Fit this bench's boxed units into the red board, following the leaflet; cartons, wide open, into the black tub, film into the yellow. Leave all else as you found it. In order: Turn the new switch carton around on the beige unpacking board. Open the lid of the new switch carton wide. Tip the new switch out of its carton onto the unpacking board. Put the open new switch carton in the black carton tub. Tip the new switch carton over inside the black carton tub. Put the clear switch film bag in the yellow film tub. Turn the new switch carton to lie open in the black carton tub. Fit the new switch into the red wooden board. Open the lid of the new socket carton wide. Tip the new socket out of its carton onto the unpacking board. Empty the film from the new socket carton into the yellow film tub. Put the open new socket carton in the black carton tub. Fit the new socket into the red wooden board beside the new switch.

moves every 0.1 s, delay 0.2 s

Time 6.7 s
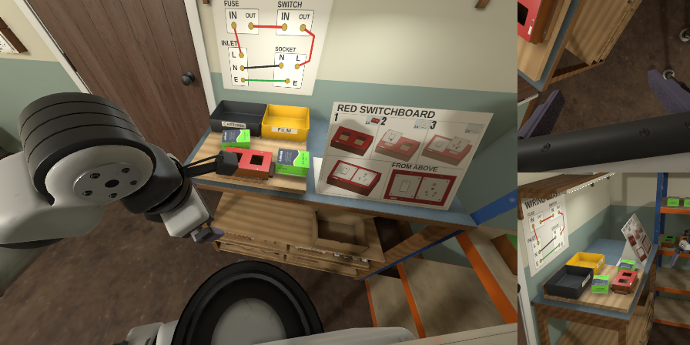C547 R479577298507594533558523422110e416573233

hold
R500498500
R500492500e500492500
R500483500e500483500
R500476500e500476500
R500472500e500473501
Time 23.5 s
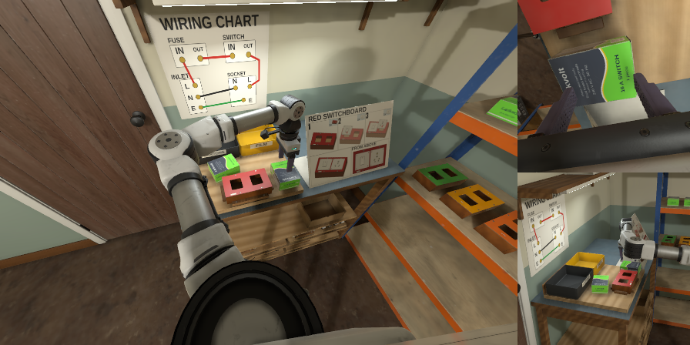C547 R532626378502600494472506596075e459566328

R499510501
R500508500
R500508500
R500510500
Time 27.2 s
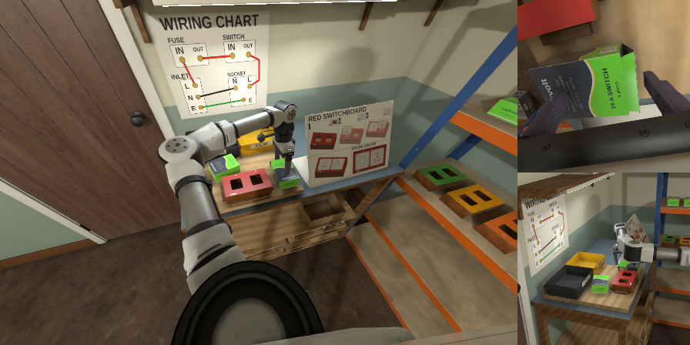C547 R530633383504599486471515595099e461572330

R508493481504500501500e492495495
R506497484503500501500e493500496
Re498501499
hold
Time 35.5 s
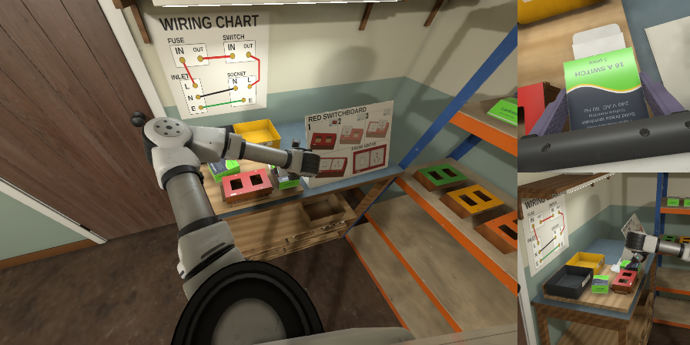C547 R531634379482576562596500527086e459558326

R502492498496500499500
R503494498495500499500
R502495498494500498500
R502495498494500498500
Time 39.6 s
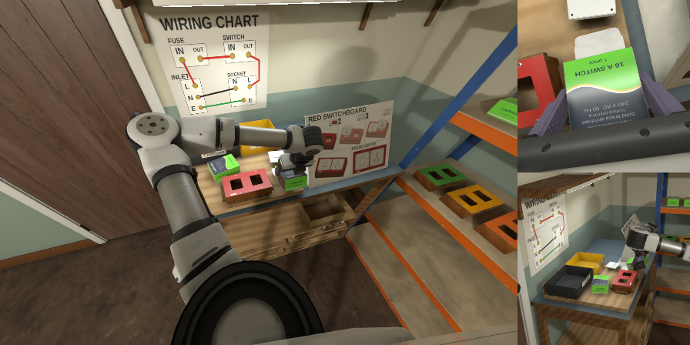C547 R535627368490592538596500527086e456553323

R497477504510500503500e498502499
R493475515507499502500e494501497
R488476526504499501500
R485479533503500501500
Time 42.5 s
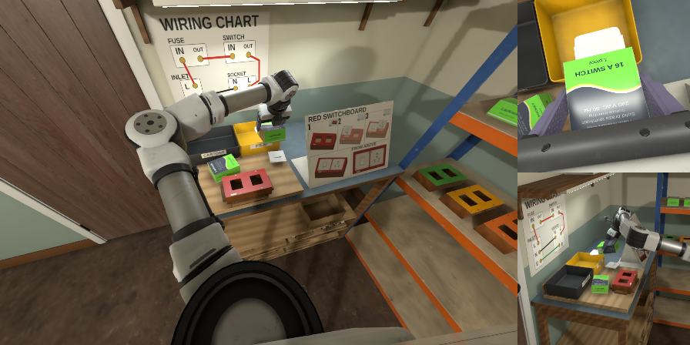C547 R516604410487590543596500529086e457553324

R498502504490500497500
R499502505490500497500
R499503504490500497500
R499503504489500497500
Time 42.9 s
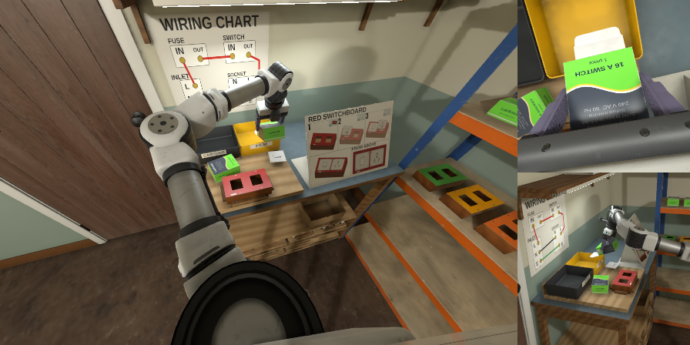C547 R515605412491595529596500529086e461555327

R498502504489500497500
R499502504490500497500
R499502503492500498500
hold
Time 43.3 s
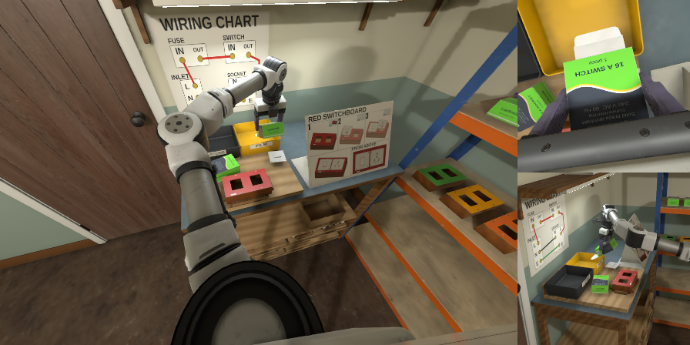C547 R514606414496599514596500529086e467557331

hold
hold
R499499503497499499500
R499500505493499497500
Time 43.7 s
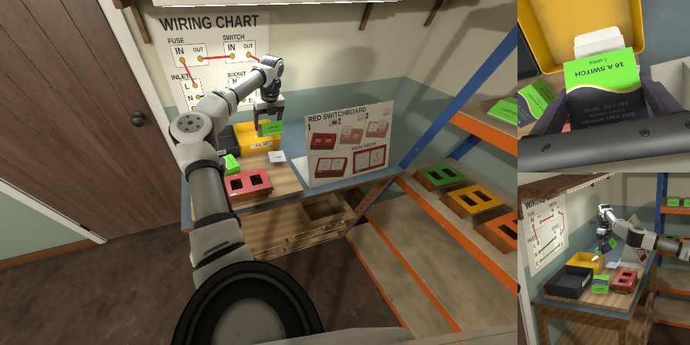C547 R514606414498600506596500529086e471558333

R499500506490500497500
R499500505490500497500
R499499505491500498500
R499500504492500498500
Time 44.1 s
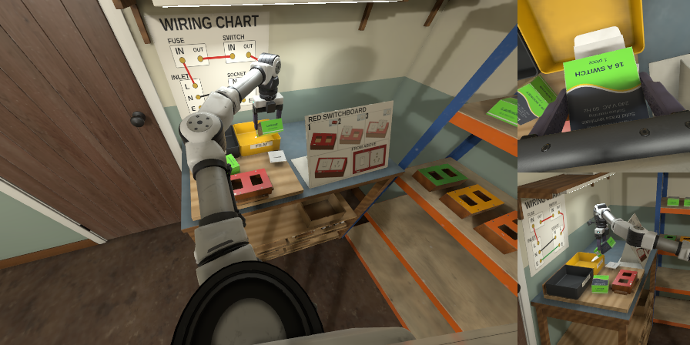C547 R514606416501600498596500530086e477560335

R499500503495500499500
hold
hold
hold
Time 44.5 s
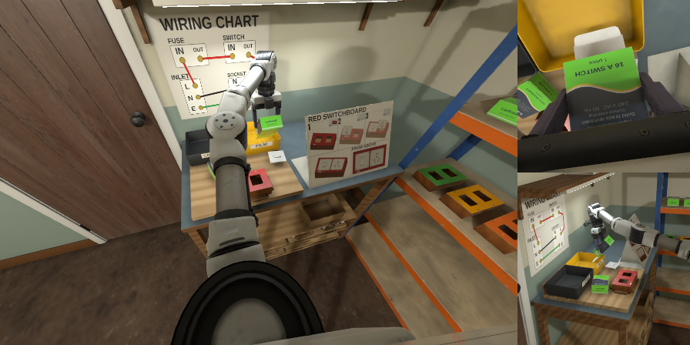C547 R513606417504599487596500530086e489561338

R501500497506500502500
R502500494512500503500
R502499491516500504500
R503498490520500505500
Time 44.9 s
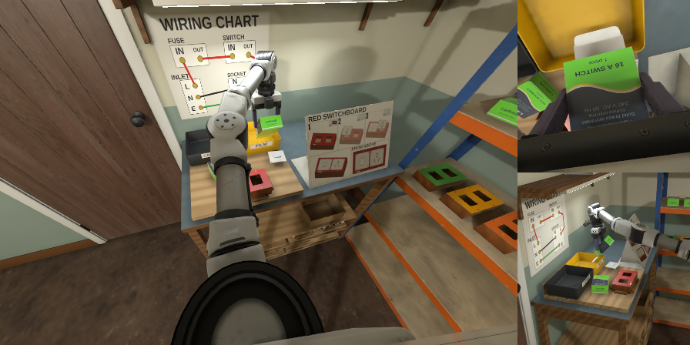C547 R513606417502599489596501530086e486561338

R504499488523500507500
R503499487524500507500
R503498486524500507500
R504498486524500507500
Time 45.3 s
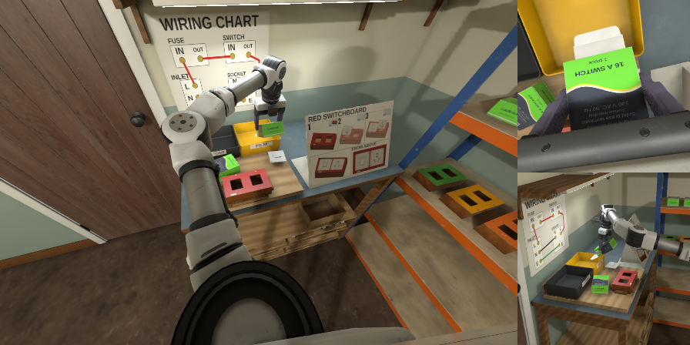C547 R514606413494598517595501530086e466556330

R503498487523501507500
R492498488518501505500
R479498490512501503500
R465499492506500502500
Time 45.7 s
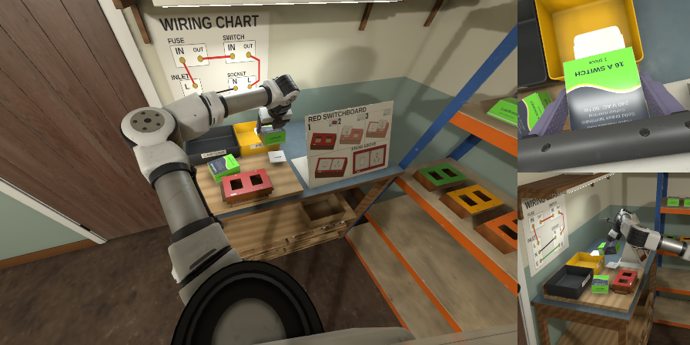C547 R516605407484584552596500529086e453549320

R457500494
R454500495
R453500495
R453500494
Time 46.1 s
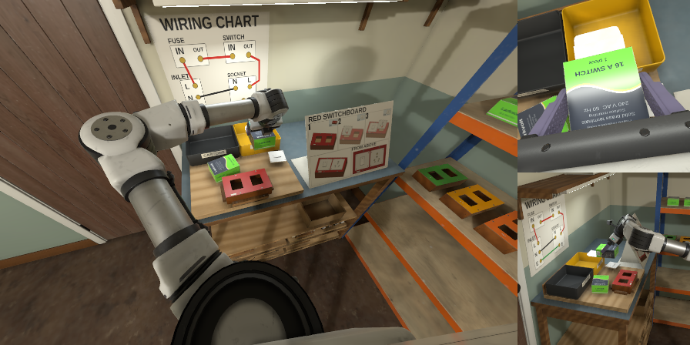C547 R503604404482579559596500529086e445549312

R453500494
R453500494
R453500495
R453500495
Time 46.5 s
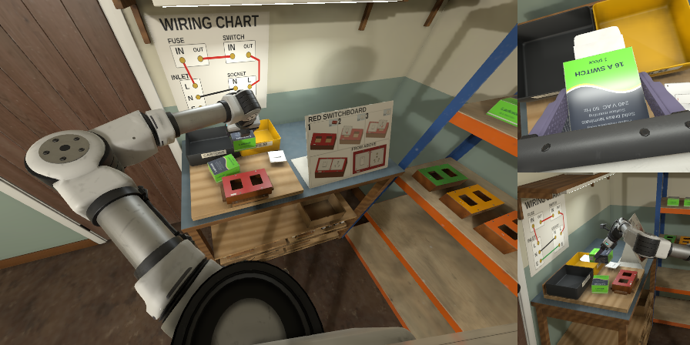C547 R482604401482579559596500529086e432550298

R453500495
R453500494
R453500494
R454500494
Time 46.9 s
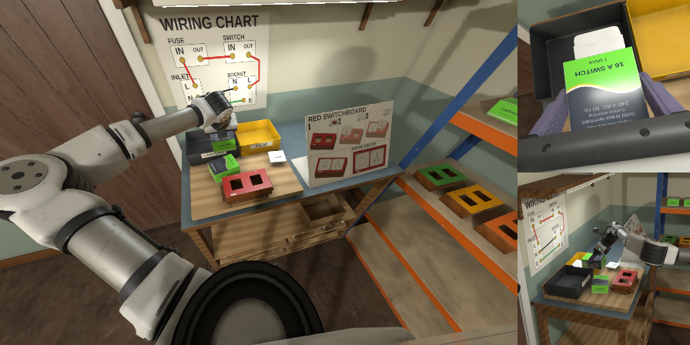C547 R465604399482579559596500529086e427552289

R456500495
R470500497
R487500498
hold
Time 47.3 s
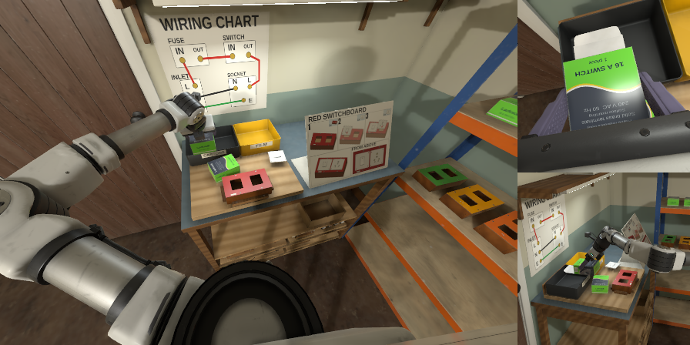C547 R446604397482579559596500529086e422555279

R501500500500500501500
hold
hold
R495506514493500498500
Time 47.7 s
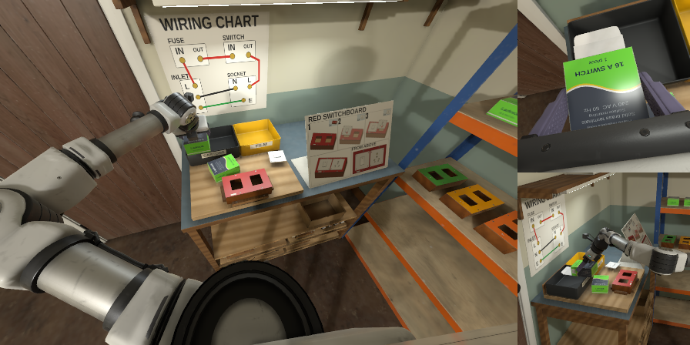C547 R443604396482579559596500529086e421555278

R490512528486500496500
R488516536483499494500
R488516535483499495500
R489516531484500496500
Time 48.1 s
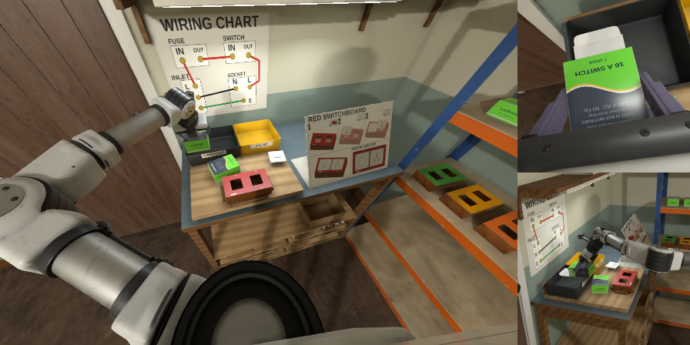C547 R441607402484585551596500529086e424556286

R491518528485500496500
R493523522488500496500
R495526516491500497500
R496525509498499500500
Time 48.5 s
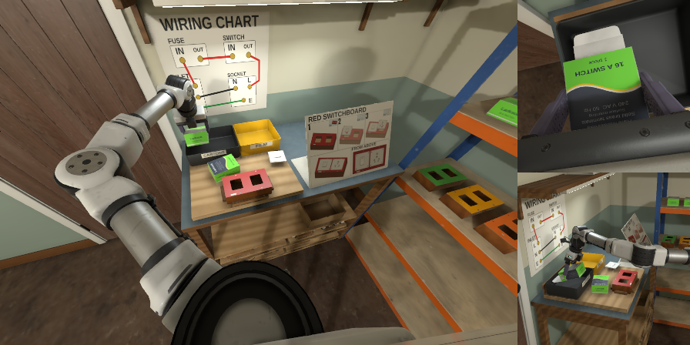C547 R436615416492596527596500529086e439563312

R498522504506499503500
R498519499513500505500
R500517496517500505500
R501516494518500505500
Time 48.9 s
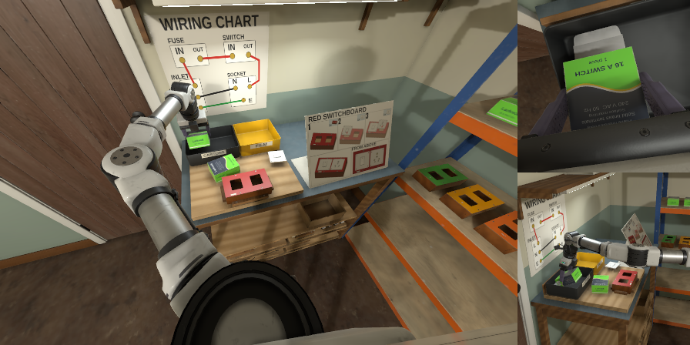C547 R435624419492596525595500530086e441567314

R502515494517500505500
R502514494517500505500
R502512494516501504500
R502508496510501502500
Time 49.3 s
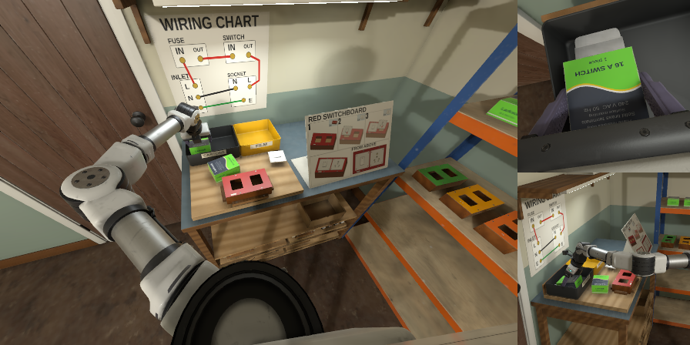C547 R435631417484587548595501530086e430569301

hold
hold
hold
hold
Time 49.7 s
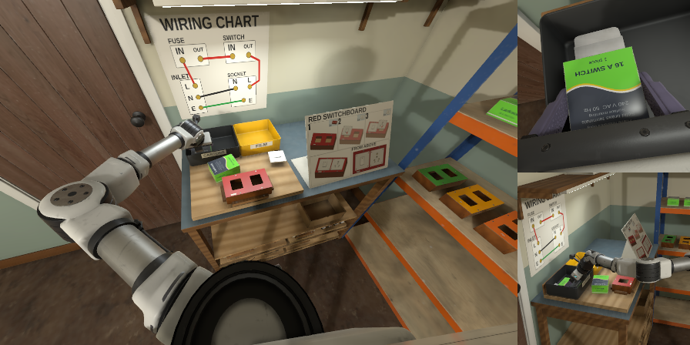C547 R436634416482578560596500529086e426571294

R500500500500500500510
R500500500500500500508
hold
hold
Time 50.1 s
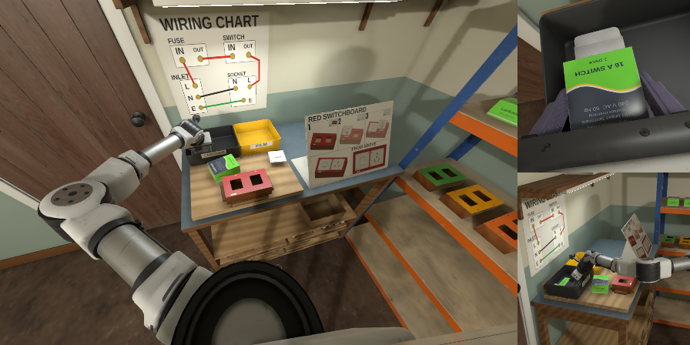C547 R436634416482578560596500529086e426571294

hold
hold
R500495500
R500487500
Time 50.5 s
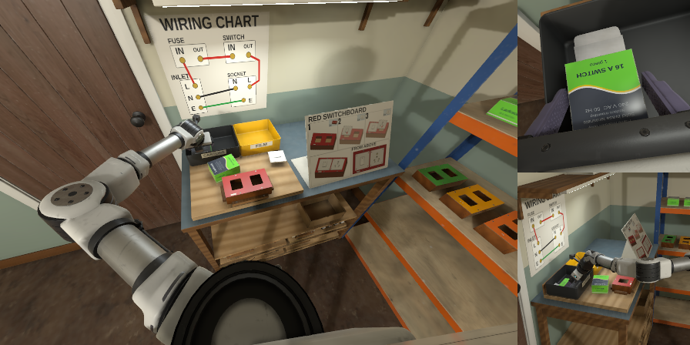C547 R436634416482578560596500529094e426571294

R500480500
R500479500
R500483500
hold
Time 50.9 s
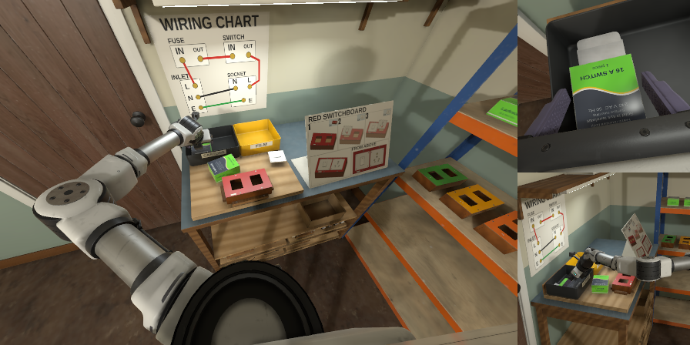C547 R436630416482578560596500529094e426569294

hold
hold
R500500500
R500500503496500499460
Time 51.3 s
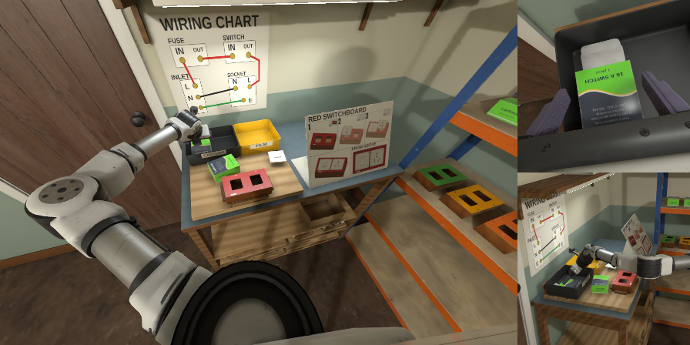C547 R436626416482578560596500529094e426567294

R501501509487500497460
R502500514481500494460
R504500516478500493500
R503500514479500494460
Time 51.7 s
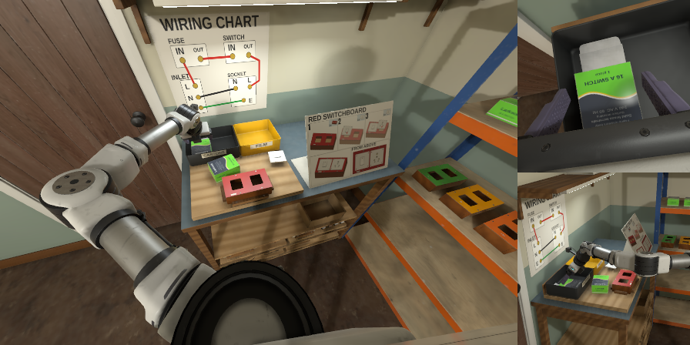C547 R436626418484585551596500529094e428567298

R504499512481500495460
R502500511483499495467
R502500510486499496500
R501501507489500497500
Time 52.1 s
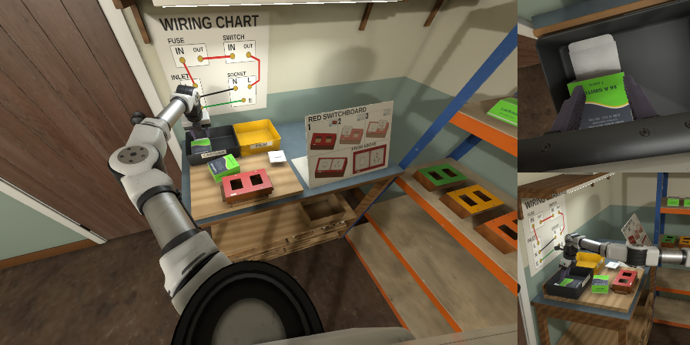C547 R437626423493597524596500529043e443568317

R501500503494500499500
R500501500497499500500
R497500500
hold
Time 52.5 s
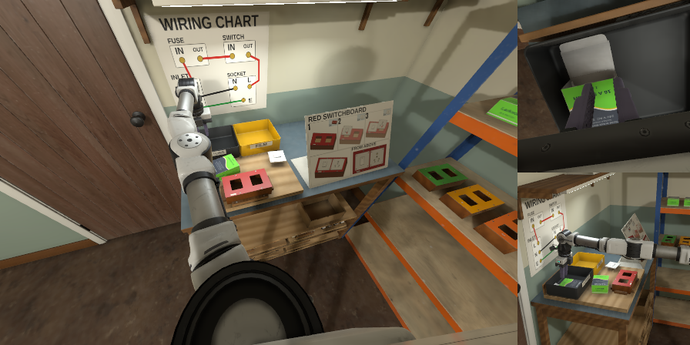C547 R438626426497599511596500529026e466571332

hold
hold
hold
R500500499 B501500500
R501500497 B503500500
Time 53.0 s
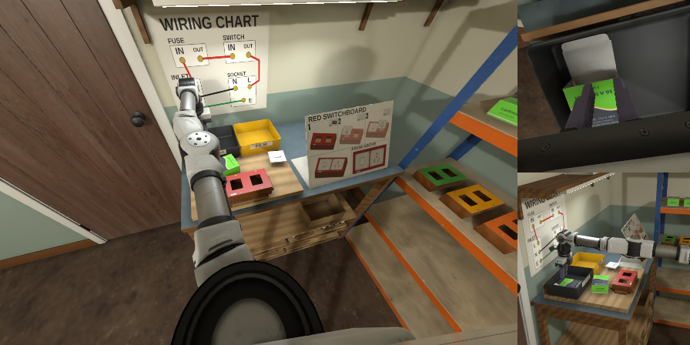C547 R438626426497599510595500530026e471571335

R500500495 B505501500
R501500493 B507501500
R502500492 B508501500
R503500491 B509501500
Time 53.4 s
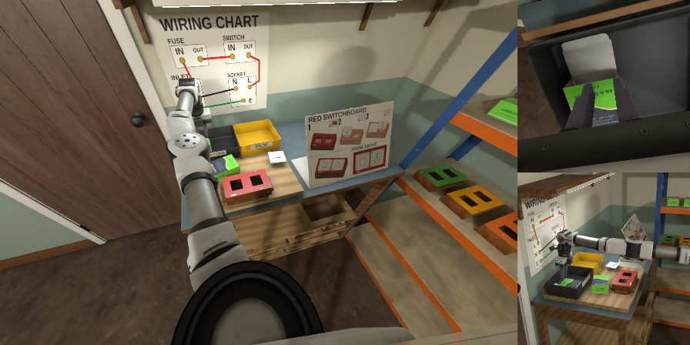C547 R438626425496599510595501530026e463570331

R503500489 B511502500
R503500488 B512502500
R503500487 B513503500
R505500486 B514503500
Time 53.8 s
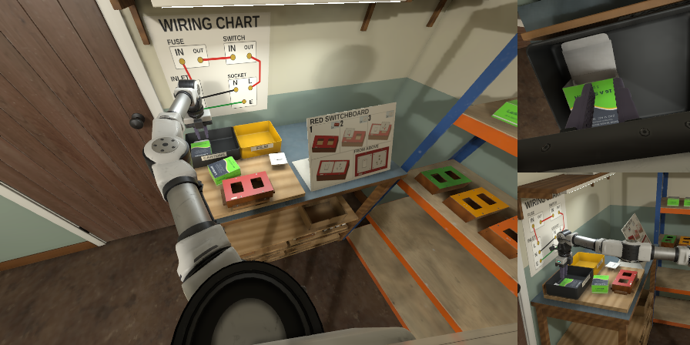C547 R439626421496599511595500530026e454569325

R504500485 B515503500
R504501484 B516502500
R504501484 B517502500
R505500483 B517503500
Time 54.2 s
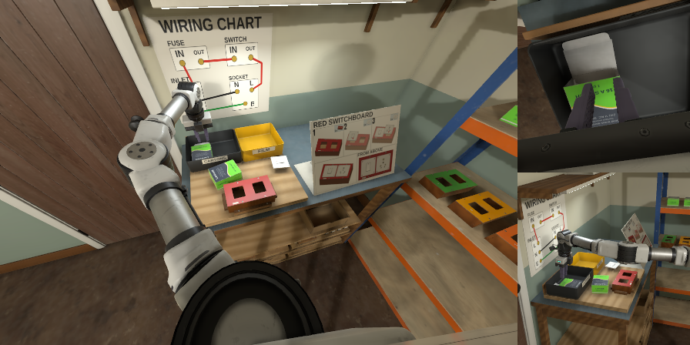C547 R441626415496599511595500530026e446567319

R505500483 B517503500
R505500483 B517503500
R504500483 B517503500
R505501484 B517503500
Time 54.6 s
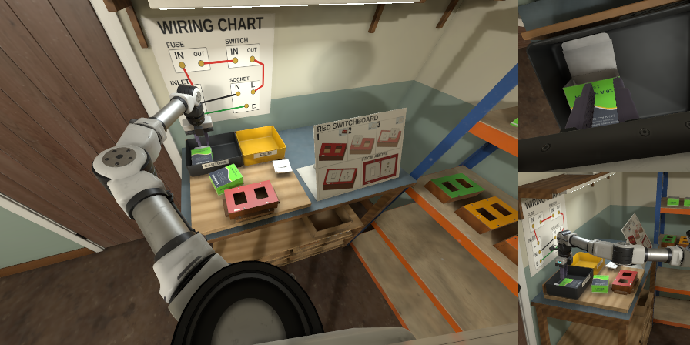C547 R443626408496599511595500530026e439565312

R504500484 B517503500
R504500485 B516502500
R504500485 B515502500
R505500486 B514502500
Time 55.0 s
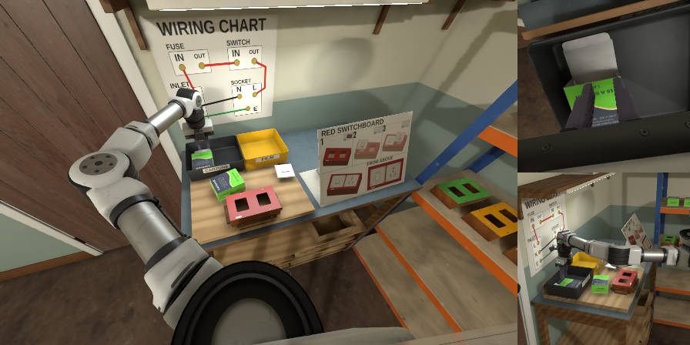C547 R445626402497599511595500530026e434564306

R504499487 B513503500
R503500488 B512502500
R502500489 B511502500
R503500491 B509501500
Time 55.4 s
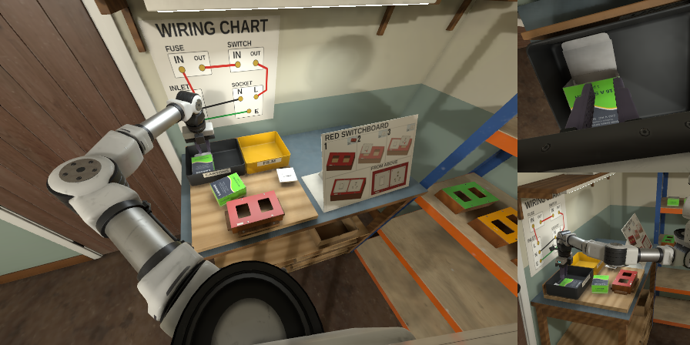C547 R447626396497599511595500530026e431562301

R502500493 B507501500
R502500494 B506501500
R501500496 B505501500
R501500498
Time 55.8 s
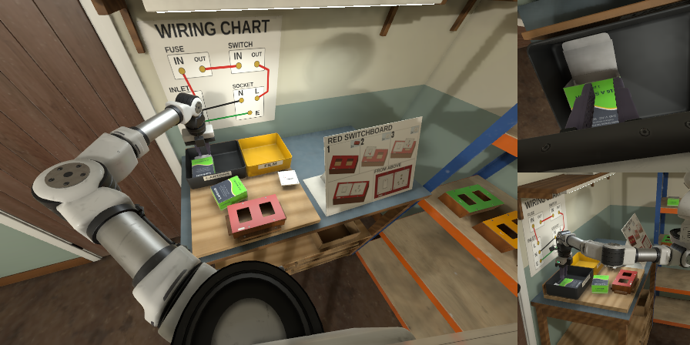C547 R448626392497599511595500530026e429562298

hold
hold
R500500499
hold
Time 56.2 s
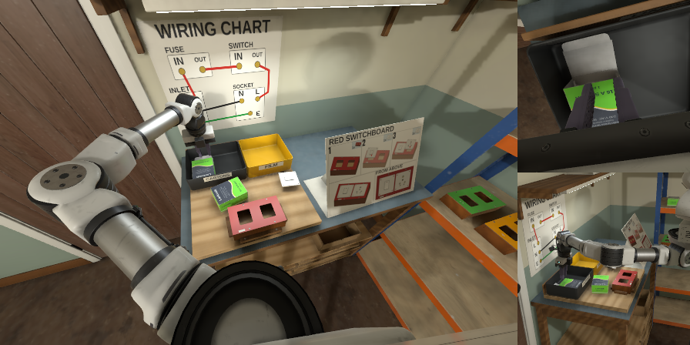C547 R448626391497599511595500530026e429561297

hold
hold
R501503504492500498500
R503506508485500495500
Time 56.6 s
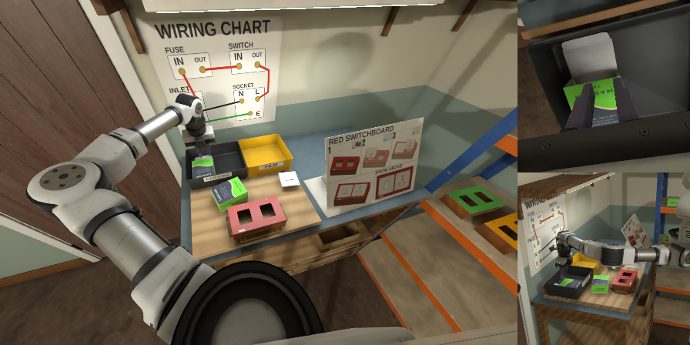C547 R448626391497599511595500530026e429561297

R505508511481500494500
R504508510481500494500
R504506509481501495500
R503506508482501495500
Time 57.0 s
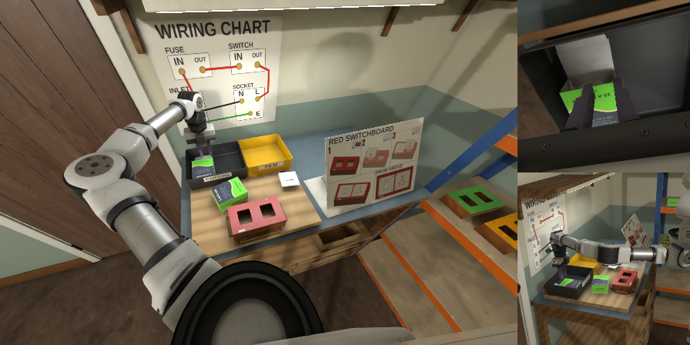C547 R449628393502600494595500530026e436564308

R503504505489500497500
R499500500497500500500
hold
hold
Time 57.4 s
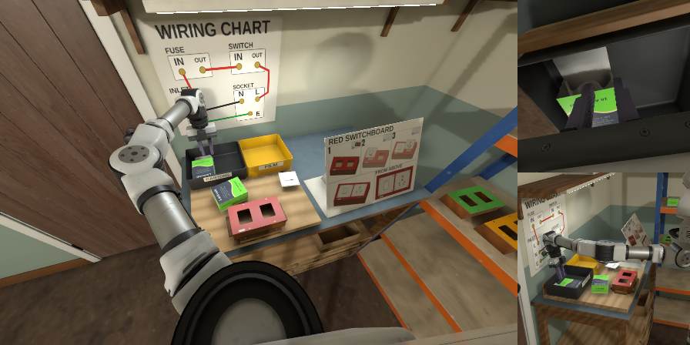C547 R450629396507598480595500530026e444567317

hold
hold
R493507497500501501511
R487514495501501501500
R486518493
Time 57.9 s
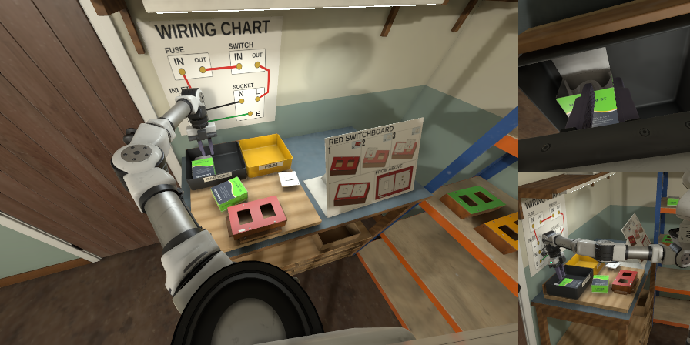C547 R450629395507598479595500530026e444567318

R490517494501500500500
R493517494
R495518495499500500500
R497518495498500500500
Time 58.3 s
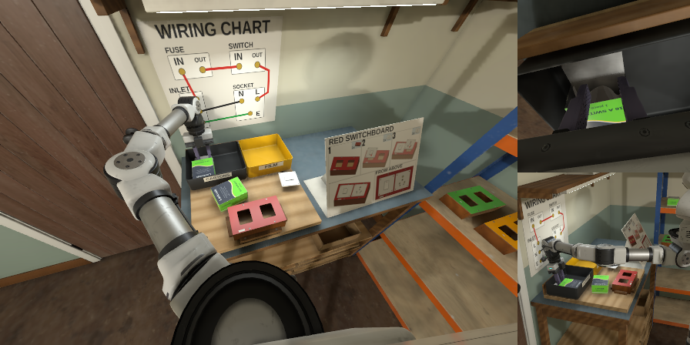C547 R445637392506598481596500529037e440571314

R498515495497500500500
R499509495495500499500
R500504495493500498500
R502501495492500497500
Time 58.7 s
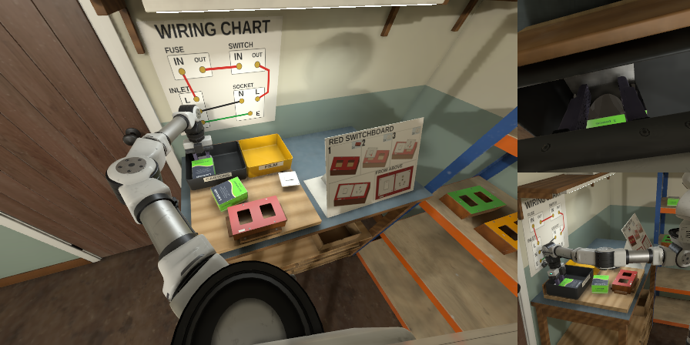C547 R444643390506597477596501529037e440573314

R502500496491500497500
R501500497
hold
R500501499
